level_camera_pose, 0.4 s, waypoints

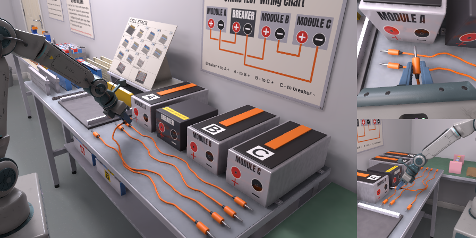R -214 524 1091, 37 81 44, 77 0 -64, 17. Camera 1451, 0 43 90, 100 0 0
R447631523537581544577500436017

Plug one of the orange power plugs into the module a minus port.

R450633525546581536562499422000
